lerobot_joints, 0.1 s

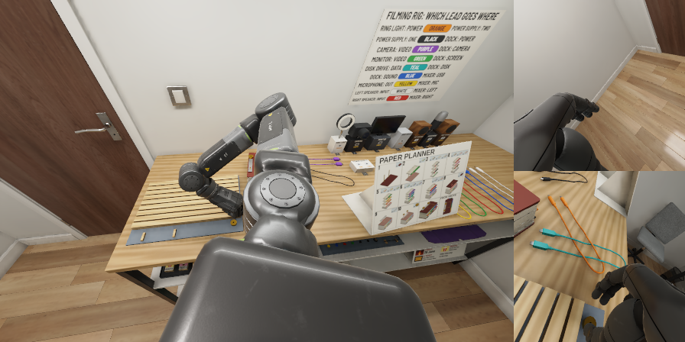R joints 92 84 -122 123 -89 97 31, 172 -413 67, 0 -1 -100, -99 -16 0, 34, tips 15 22 124, 24 72 126, 7 71 126, -10 40 66, -21 39 59. L joints 29 119 20 117 120 -86 33, 271 341 515, 0 0 -100, -100 0 0, 96, tips 15 12 123, 21 -106 124, 4 -106 125, -13 -107 122, -28 -104 102. Torso joints 345. Base. Head -77 44. Camera 12 -81 621, 15 -70 -69, -97 -22 1
{"right_j1.pos": 92.1, "right_j2.pos": 84.4, "right_j3.pos": -122.2, "right_j4.pos": 122.9, "right_j5.pos": -88.6, "right_j6.pos": 96.8, "right_j7.pos": 30.5, "right_grip.pos": 36, "right_thumb_x.pos": 15.3, "right_thumb_y.pos": 22.4, "right_thumb_z.pos": 124.2, "right_index_x.pos": 23.9, "right_index_y.pos": 71.7, "right_index_z.pos": 125.5, "right_middle_x.pos": 6.5, "right_middle_y.pos": 71.4, "right_middle_z.pos": 125.6, "right_ring_x.pos": -9.9, "right_ring_y.pos": 40.0, "right_ring_z.pos": 65.8, "right_little_x.pos": -21.5, "right_little_y.pos": 39.4, "right_little_z.pos": 59.4, "left_j1.pos": 29.1, "left_j2.pos": 119.3, "left_j3.pos": 20.1, "left_j4.pos": 116.6, "left_j5.pos": 120.3, "left_j6.pos": -85.8, "left_j7.pos": 32.7, "left_grip.pos": 100, "left_thumb_x.pos": 15.0, "left_thumb_y.pos": 12.0, "left_thumb_z.pos": 123.1, "left_index_x.pos": 21.1, "left_index_y.pos": -105.7, "left_index_z.pos": 124.2, "left_middle_x.pos": 4.0, "left_middle_y.pos": -106.2, "left_middle_z.pos": 125.3, "left_ring_x.pos": -12.6, "left_ring_y.pos": -106.9, "left_ring_z.pos": 121.5, "left_little_x.pos": -28.2, "left_little_y.pos": -104.4, "left_little_z.pos": 102.2, "t1.pos": 345.3, "forward.pos": 0.0, "left.pos": 0.0, "turn_left.pos": 0.0, "pan.pos": -77.1, "tilt.pos": 43.7}

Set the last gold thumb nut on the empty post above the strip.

{"right_j1.pos": 89.4, "right_j2.pos": 81.1, "right_j3.pos": -123.2, "right_j4.pos": 123.2, "right_j5.pos": -89.6, "right_j6.pos": 93.1, "right_j7.pos": 32.1, "right_grip.pos": 36, "right_thumb_x.pos": 15.5, "right_thumb_y.pos": 22.3, "right_thumb_z.pos": 124.2, "right_index_x.pos": 23.8, "right_index_y.pos": 71.0, "right_index_z.pos": 125.5, "right_middle_x.pos": 6.5, "right_middle_y.pos": 71.3, "right_middle_z.pos": 125.6, "right_ring_x.pos": -9.9, "right_ring_y.pos": 40.0, "right_ring_z.pos": 65.5, "right_little_x.pos": -21.1, "right_little_y.pos": 39.4, "right_little_z.pos": 59.3, "left_j1.pos": 29.2, "left_j2.pos": 119.3, "left_j3.pos": 20.1, "left_j4.pos": 116.6, "left_j5.pos": 120.3, "left_j6.pos": -85.8, "left_j7.pos": 32.7, "left_grip.pos": 100, "left_thumb_x.pos": 15.0, "left_thumb_y.pos": 12.0, "left_thumb_z.pos": 123.1, "left_index_x.pos": 21.1, "left_index_y.pos": -105.6, "left_index_z.pos": 124.2, "left_middle_x.pos": 4.0, "left_middle_y.pos": -106.2, "left_middle_z.pos": 125.3, "left_ring_x.pos": -12.6, "left_ring_y.pos": -106.9, "left_ring_z.pos": 121.5, "left_little_x.pos": -28.2, "left_little_y.pos": -104.4, "left_little_z.pos": 102.2, "t1.pos": 345.3, "forward.pos": 0.0, "left.pos": 0.0, "turn_left.pos": 0.0, "pan.pos": -77.1, "tilt.pos": 43.7}
